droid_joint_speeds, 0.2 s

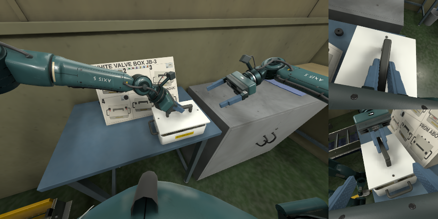R joints 87 71 -85 88 -33 76 -79, 465 -268 189, 1 87 -50, 100 0 0, 110. L joints 110 14 -117 95 -56 21 -20, 469 -124 129, 13 -73 -67, -99 -17 0, 16. Torso joints 409. Base. Head -7 41. Camera 113 -10 445, 75 -9 -66, -12 -99 0

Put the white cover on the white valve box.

[0.00, 0.00, 0.00, 0.00, 0.00, 0.00, 0.00, 0.00, -0.04, -0.01, -0.04, -0.04, -0.02, -0.04, 0.01, 1.00, 0.000, 0.000, 0.000, 0.00, 0.00, 0.00]
